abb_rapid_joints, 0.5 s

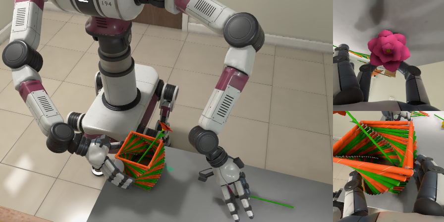R joints 69 -8 92 42 -46 -45 4, 543 268 814, -16 88 -46, 98 18 0, 126, tips 0 -75 146, 23 70 146, 0 68 147, -23 68 147. L joints 100 62 45 85 48 65 -127, 531 637 785, 15 67 -73, -98 -1 -21, 0, tips 0 10 145, 23 -90 139, 0 -8 147, -23 -91 138. Torso joints 195. Camera 1050 537 1661, -66 -19 -73, -28 96 0
T_ROB_R: MoveAbsJ [68.6,-8.5,92.2,41.8,-46.1,-44.7,4.0], vmax, fine, tool0;
T_ROB_R: g_MoveTo 125.9;
T_ROB_R: Set_thumb [0.0,-75.3,145.5];
T_ROB_R: Set_index [23.0,70.1,146.3];
T_ROB_R: Set_middle [0.0,68.3,146.7];
T_ROB_R: Set_ring [-23.0,68.1,147.1];
T_ROB_L: MoveAbsJ [99.7,62.0,45.0,85.1,47.6,64.9,-126.5], vmax, fine, tool0;
T_ROB_L: g_MoveTo 0.0;
T_ROB_L: Set_thumb [0.0,9.8,145.3];
T_ROB_L: Set_index [23.0,-90.3,138.6];
T_ROB_L: Set_middle [0.0,-7.9,147.3];
T_ROB_L: Set_ring [-23.0,-90.5,138.4];
Set_torso [194.8];

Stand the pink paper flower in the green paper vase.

T_ROB_R: MoveAbsJ [68.5,-8.6,92.2,41.5,-46.1,-44.8,3.8], vmax, fine, tool0;
T_ROB_R: g_MoveTo 125.4;
T_ROB_R: Set_thumb [0.0,-73.9,146.2];
T_ROB_R: Set_index [23.0,68.6,146.6];
T_ROB_R: Set_middle [0.0,68.6,146.5];
T_ROB_R: Set_ring [-23.0,68.5,146.8];
T_ROB_L: MoveAbsJ [111.7,67.0,48.0,94.5,53.1,76.4,-131.3], vmax, fine, tool0;
T_ROB_L: Set_thumb [0.0,4.4,143.4];
T_ROB_L: Set_index [23.0,-87.3,140.6];
T_ROB_L: Set_middle [0.0,0.9,143.9];
T_ROB_L: Set_ring [-23.0,-86.5,140.4];
